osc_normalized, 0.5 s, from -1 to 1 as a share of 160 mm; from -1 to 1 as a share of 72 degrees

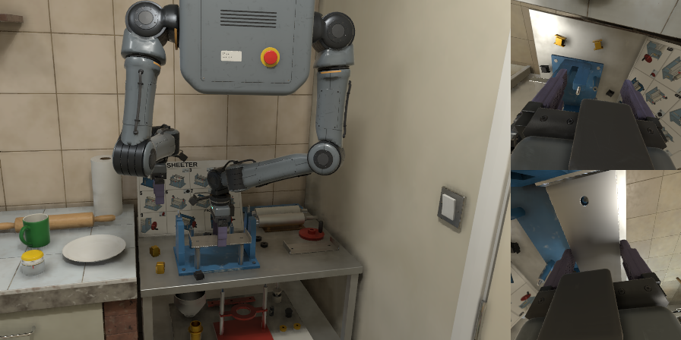R 174 44 109, 0 0 -100, -99 -13 0, 80. L 286 249 219, 0 0 -100, 99 13 0, 94. Base. Camera -1206 132 761, 95 -14 -29, -13 -99 4

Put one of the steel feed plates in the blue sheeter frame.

[0.001, -0.001, -0.026, 0.000, 0.000, 0.000, -0.48, 0.000, 0.000, 0.000, 0.000, 0.000, 0.000, -1.00, 0.000, 0.000, 0.000]
